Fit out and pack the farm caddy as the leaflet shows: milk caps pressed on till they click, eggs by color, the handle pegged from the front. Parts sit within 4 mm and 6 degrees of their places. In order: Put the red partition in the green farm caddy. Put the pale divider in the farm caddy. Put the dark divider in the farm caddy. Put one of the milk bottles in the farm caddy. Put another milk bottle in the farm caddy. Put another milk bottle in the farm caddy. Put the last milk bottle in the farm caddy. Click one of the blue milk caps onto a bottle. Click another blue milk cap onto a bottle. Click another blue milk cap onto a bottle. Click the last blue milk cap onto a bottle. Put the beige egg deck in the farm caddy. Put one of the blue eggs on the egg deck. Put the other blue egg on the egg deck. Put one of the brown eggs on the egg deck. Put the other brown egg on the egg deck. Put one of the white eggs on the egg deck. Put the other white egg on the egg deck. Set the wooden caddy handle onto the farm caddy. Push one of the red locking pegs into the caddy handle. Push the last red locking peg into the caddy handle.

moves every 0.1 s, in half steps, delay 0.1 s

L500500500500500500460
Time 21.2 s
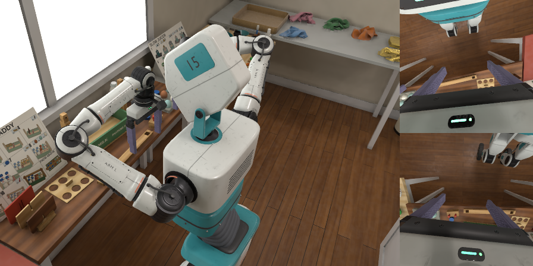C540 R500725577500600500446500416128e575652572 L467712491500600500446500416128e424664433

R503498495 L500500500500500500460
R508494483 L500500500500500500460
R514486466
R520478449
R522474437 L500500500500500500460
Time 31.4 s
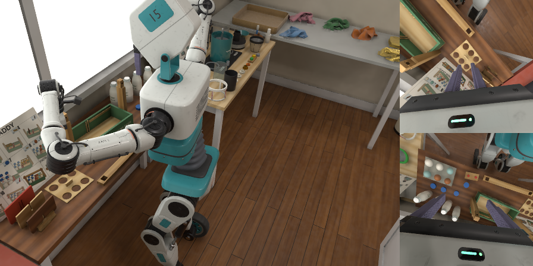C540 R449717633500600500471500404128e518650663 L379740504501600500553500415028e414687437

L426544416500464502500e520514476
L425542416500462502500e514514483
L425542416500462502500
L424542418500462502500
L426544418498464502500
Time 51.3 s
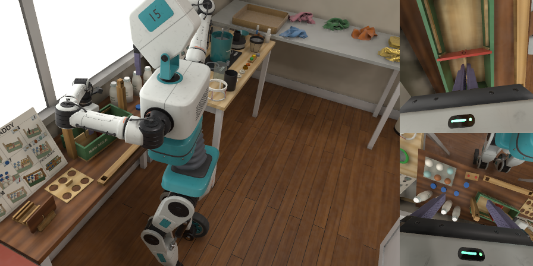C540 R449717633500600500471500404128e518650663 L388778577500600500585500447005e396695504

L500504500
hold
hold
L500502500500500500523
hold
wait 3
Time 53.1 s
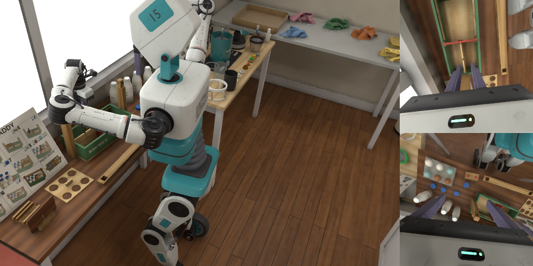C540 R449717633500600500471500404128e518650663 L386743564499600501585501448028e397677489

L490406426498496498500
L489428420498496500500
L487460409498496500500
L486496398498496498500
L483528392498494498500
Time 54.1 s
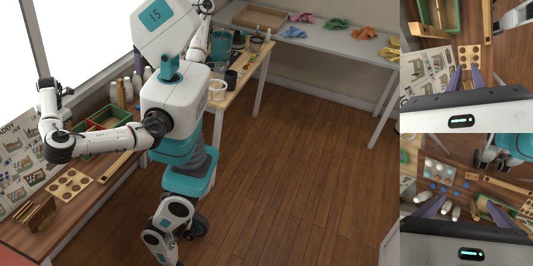C540 R449717633500600500471500404128e518650663 L379741512500600501590501456028e408680446

L486554390498496500500
L485554392500494500500
L484554390500494500500
L485554394498494500500
L486556405
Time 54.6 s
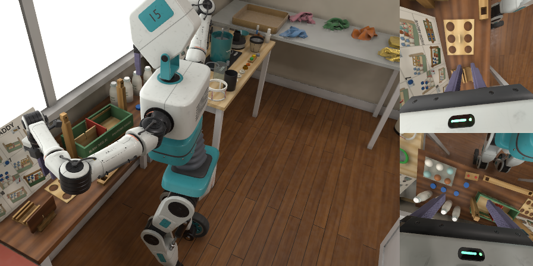C540 R449716633500600500471500404128e518650663 L374758478500600501592500461028e427693424

L490548426498496502500
L494536454
L495522478
L497510493
hold
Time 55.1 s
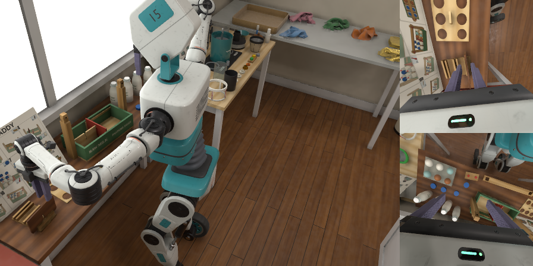C540 R449717633500600500471500404128e518650663 L372767467500600500593500462028e432696421

hold
hold
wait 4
L500510500
L500522500
L500532500500498498500
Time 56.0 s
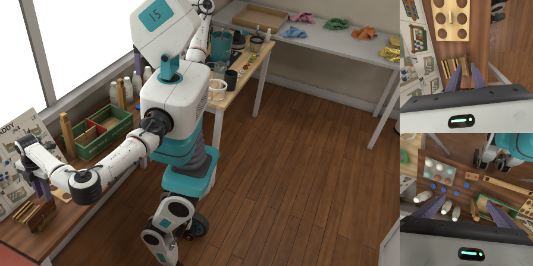C540 R449717633500600500471500404128e518650663 L372768467499600500593500462028e432696421

L500534502
L500534500
L500534500
L500526500
L502516500
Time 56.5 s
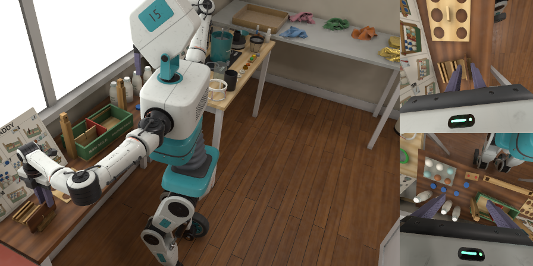C540 R449717633500600500471500404128e518650663 L372777467500600500593500463028e430697422

L500508500
L500502500
hold
hold
L500500500502500500472
hold
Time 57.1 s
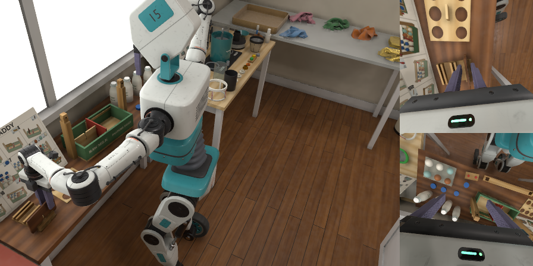C540 R449717633500600500471500404128e518650663 L372779467500600501593500463028e431698421

hold
hold
hold
hold
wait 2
L500482500
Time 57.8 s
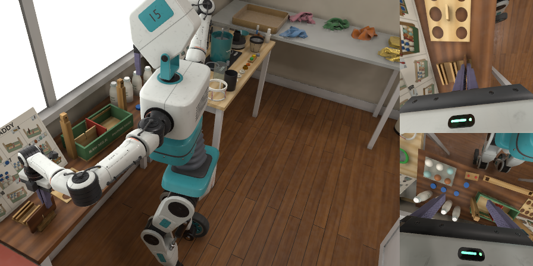C540 R449717633500600500471500404128e518650663 L372779467500600501593500463005e431698421

L500460502
Re498500500 L499434512502496500500e502482498
L501414525502490500500
L503410550500482500500
L504418573498474498500
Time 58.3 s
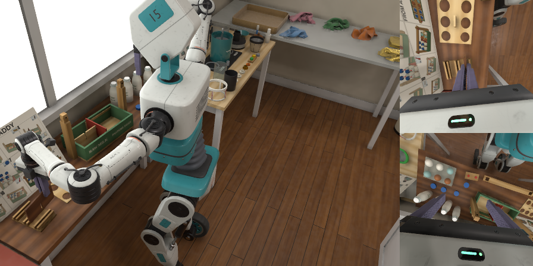C540 R449716633500600500471500404128e518650663 L373760473499600502596501471005e429694422

L503422589498468498500
L503426597500464500500
L505428599502464500500e449458554
L505428599502464500500e452450561
L505428599500462500500
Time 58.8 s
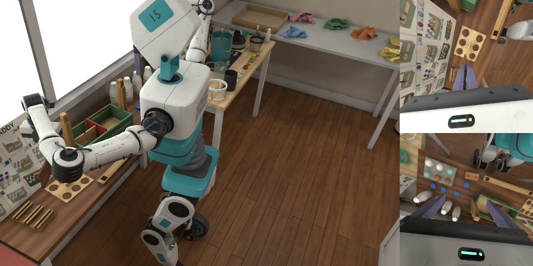C540 R449717633500600500471500404128e518650663 L374739499499600501600501504005e415683437

L505428599500462498500
L503428597502464498500
L503426597502464500500
L505430599500464502500
L504436601500462502500
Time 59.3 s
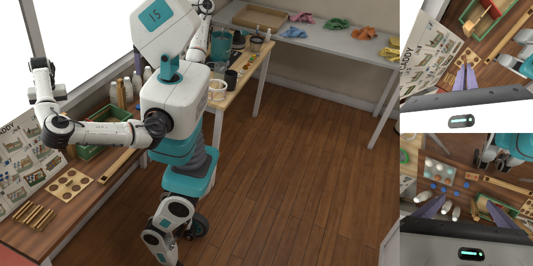C540 R449716633500600500471500404128e518650663 L375719527500600501592500538005e405670460

L505450608502460500500e490454598
L504468610502460500500
L503498605502462500500
L503530597502464500500
L501566578502470500500
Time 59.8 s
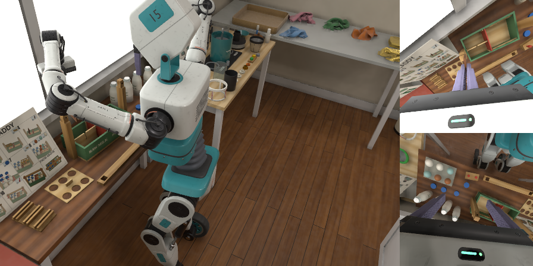C540 R449717633500600500471500404128e518650663 L376715556500600501572499570005e402663487

L501592562502478502500
L499606551502482502500
L500612547500484500500
L501610541500486500500
L500600537502486500500
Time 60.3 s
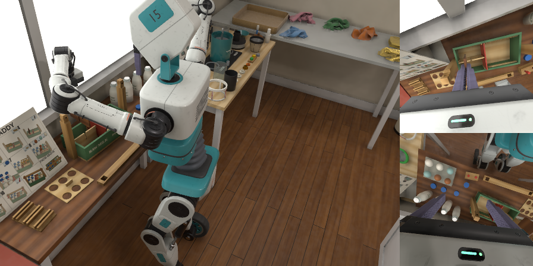C540 R449717633500600500471500404128e518650663 L376743571499600500558500582005e399675499

L501574525502490500500
L501548513
L501522506502498500500
L500506502
hold
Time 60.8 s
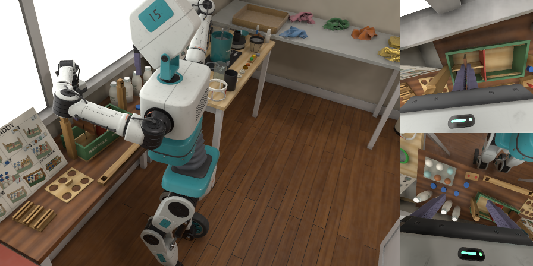C540 R449717633500600500471500404128e518650663 L376755575499600502553499585005e398681502

hold
L500510498498500500500e501498506
L498520500496502499500
L498520500
L500518500
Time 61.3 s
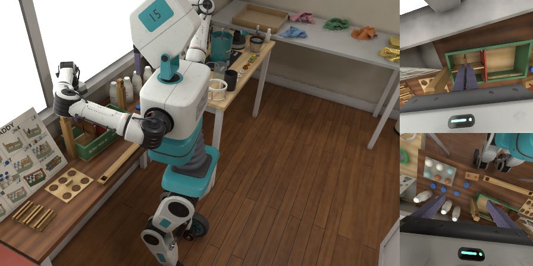C540 R449717633500600500471500404128e518650663 L376758575499600500554500584005e398682503

L500518500
L500520500
L500532500
L500546500
L500550500
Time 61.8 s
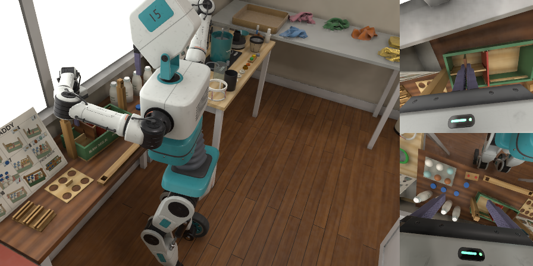C540 R449717633500600500471500404128e518650663 L376766575499600500554500584005e397686504

L500546498
L500542500
L500538500
L500530500
L500522500
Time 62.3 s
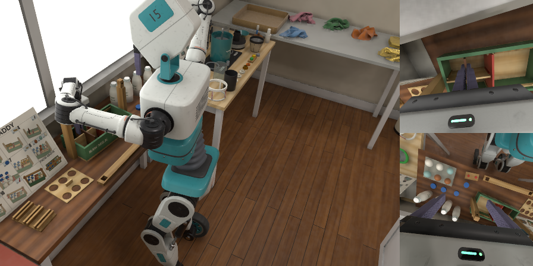C540 R449717633500600500471500404128e518650663 L376777575499600500554500584005e397691504

hold
L500502500
hold
hold
L500500500
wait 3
L500500500500500500521
hold
hold
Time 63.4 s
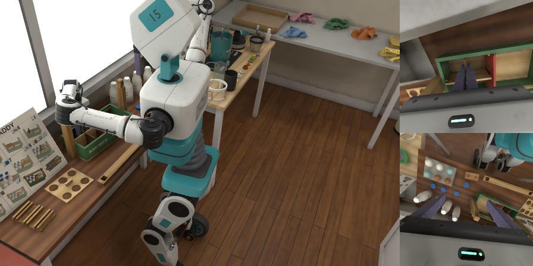C540 R449717633500600500471500404128e518650663 L376778575499600500554500584005e396692505

hold
hold
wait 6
L500502500
hold
hold
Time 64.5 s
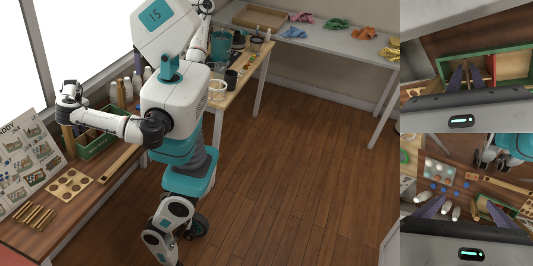C540 R449717633500600500471500404128e518650663 L376779575499600500554500584026e397692505

hold
L500484498
L500466498
L500450498
L500444498498500500500
L500462500
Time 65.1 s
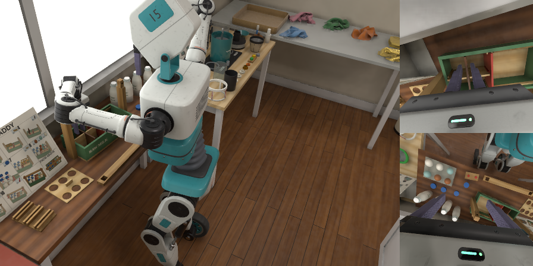C540 R449717633500600500471500404128e518650663 L376770574499600500554500584026e397687503

hold
hold
hold
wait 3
R502500502500502500500
R503498507498504502500
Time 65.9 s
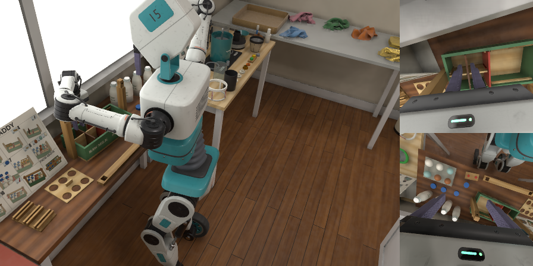C540 R449717633500600500471500404128e518650663 L376767574499600499554501584026e397687504

R504498511497504503500e518510504
R505498513497504503500e522508503
R507498514497506503500e523512505
R509498516495508505500e527518506
R508498518492508507500e531522507
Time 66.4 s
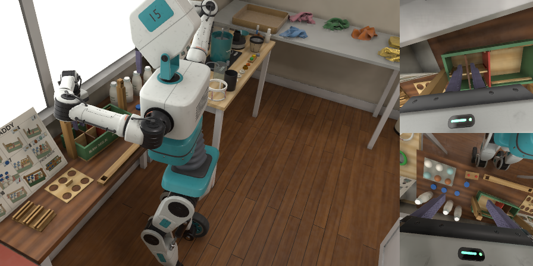C540 R450716637496600497466496406128e524654664 L376767574499600499554501584026e397687504

R508500518492508507500e531526509
R509502516490508506500e529530508
R509504514490508506500e531534509
R510504512488508508500e528540510
R508506510488506508500e526542512
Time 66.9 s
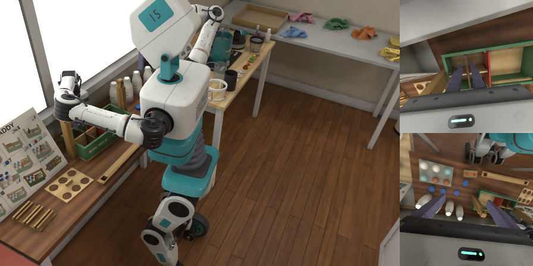C540 R453716641489599488459485410128e533664667 L376767574499600499554501584026e397687504

R505510507486504507500e522546513
R503512503486502507500
R500512498486500507500
R496514491484498507500e500554516
R491514486484494507500e494558519
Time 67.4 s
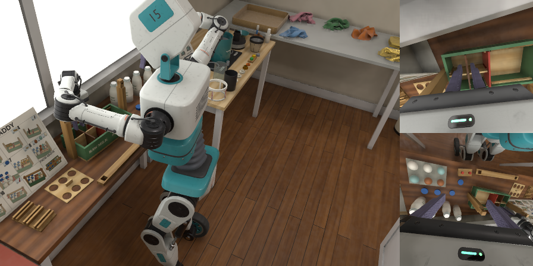C540 R453719642481595474459469414128e537678671 L376767574499600499554501584026e397687504

R488514481486492507500e486554517
R487514477489488506500e480552518
R484512470489486506500e469552520
R481510467491484504500e463544518
R479508465493482503500e455534517
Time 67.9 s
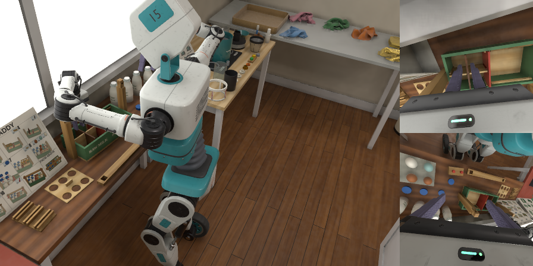C540 R450723636479590461469456416128e533690675 L376767574499600499554501584026e397687504

R480508461495480503500e452530514
R480506461497478503500e450520513 Le502500500
R482502461502478502500e446508511 Le502500500
R484500464506478501500e445502506
R485500466508476502500e443492506 Le500500500
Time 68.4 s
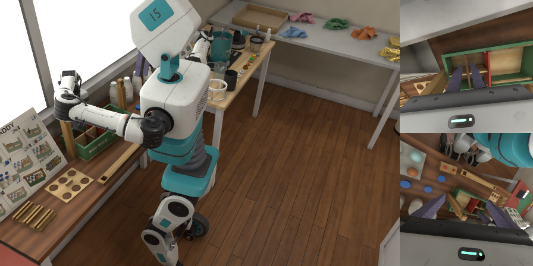C540 R444724625486588455489453412128e516697680 L376768574499600499554501584026e397686504

R487502468510478500500e448482503 Le500500498
R490500473512480501500e449476499
R491500477515480499500e451470497
R491500484516482500500e458468497
R494500489516486500500e466466495
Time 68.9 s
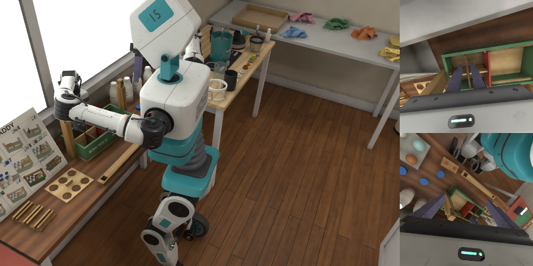C540 R441725618494592462506463407128e504691680 L376767574499600499554501584026e397686504

R497500493518486500500e469460491
R496498499518488500500e474460490
R496498501519490498500e476458488
R497498505519492498500e480458487
R498496508518494500500e487460487
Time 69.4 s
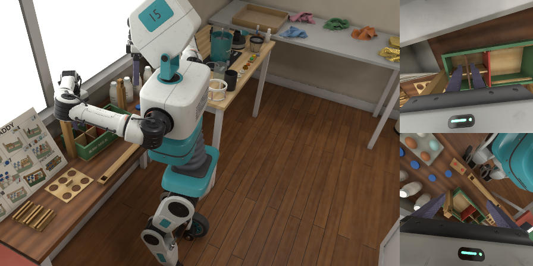C540 R440724616499598479518480404128e495680677 L376767574499600499554501584026e397686504

R498496510516496500500e490464488
R500496510515496499500e492468488
R500496510513498499500e494474490
R500496510510498500500e498478491
R498496508510498500500e499480494
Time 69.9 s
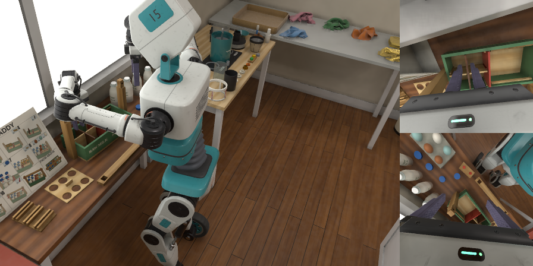C540 R439723619500600495522495403128e492670673 L376767574499600499554501584026e397686504

R499496506e497486493
R499498504504500499500e499490496
hold
hold
R501504515500510500460 L500480500
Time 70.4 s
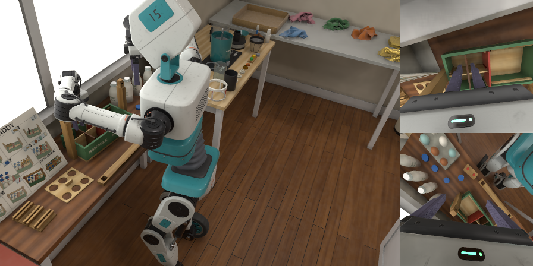C540 R439723620500600500523500403128e492667672 L376767574499600499554501584026e397686504

R502510535500522500460 L500458498500502500500
R505516562500536502460 L504430493500506500500
R504522585500550502460 L508406483500510500500
R505526599500560500462 L513392468500518500500
R505530608500566498500e554540514 L516392454500524500500
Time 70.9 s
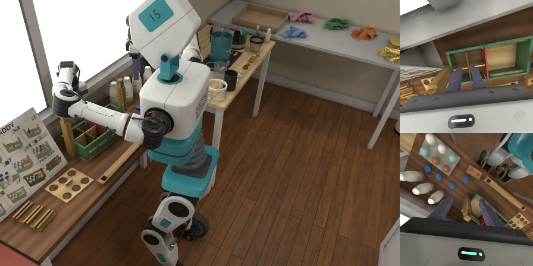C540 R440726633499600499496499400073e500674676 L377753572499600500558501582026e398679500

R504530610502566500500 L518398445500530500500
R504528610502566500500 L525406436498536498500
R506528610502566500500 L530428421498544498500
R504530612502566500500 L535452407498552498500
R502528609502568500500 L538470394498560500500
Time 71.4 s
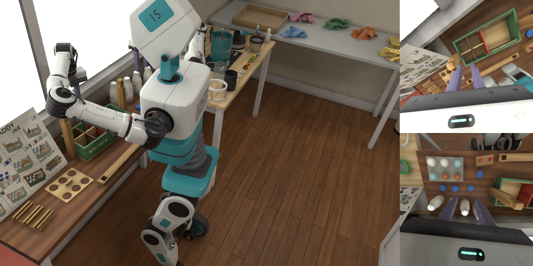C540 R441734663500600499437499422054e513686679 L383726556498600501580501559026e401668482

R504528610502568498500 L542482386498564500500e522508392
R504528612502566500500 L543488382497566497500e530514392
R502530609502564500500 L543486382497566497500
R503532599502560500500 L545486383497566497500
R502532584504550501500e490492500 L544488385497566497500
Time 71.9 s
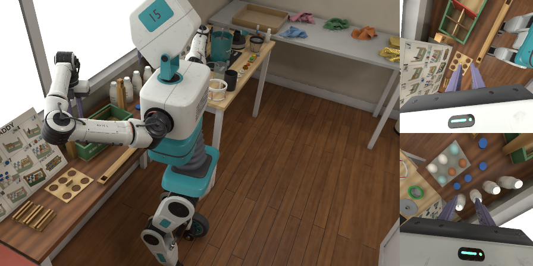C540 R443744696500600498402500481054e514690679 L396719522498600501600502497026e411672447

R501526558504534501500e492492500 L541488388498562498500
R498518534504520501500 L537488398498556498500
R497510516 L530492423497544497500
R497502503502502500500 L519496451497528497500
L509498477497514497500
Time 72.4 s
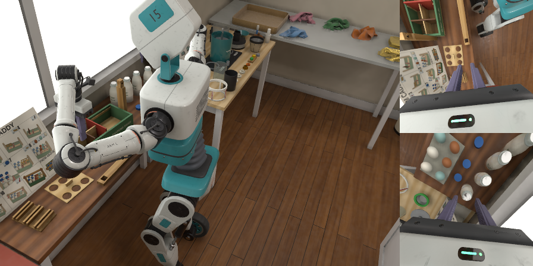C540 R443749707500600500400500504054e513689679 L405717497499600501587502451026e422680430

R498500500
L500502500
hold
R500500500 L500500498500500500500
hold
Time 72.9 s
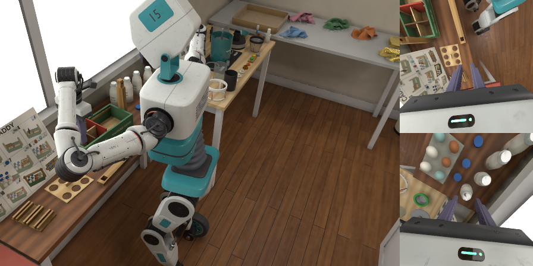C540 R443749708500600500400500504054e513689679 L406716494500600500584500446026e424681429

R500506500 L500500500
R500518498
R500532498
R500544498
R500542498
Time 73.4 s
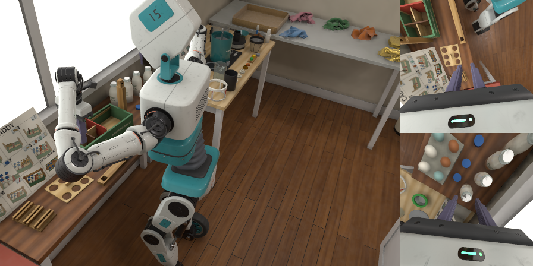C540 R443754707500600500400500504054e513690680 L406716494500600500584500446026e424681428

R500528500
R500512500
R500504500
hold
hold
